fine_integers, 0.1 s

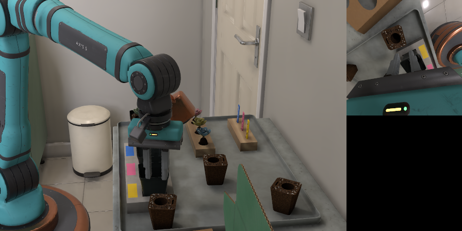R 491 -549 113, 0 0 -100, -95 30 0, 25. Camera 395 -1440 651, 14 90 -41, 99 -15 -1
49143,-54928,11335,18512,-25366,-56,2506

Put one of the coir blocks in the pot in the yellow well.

49215,-58846,9833,16212,-26827,15,0
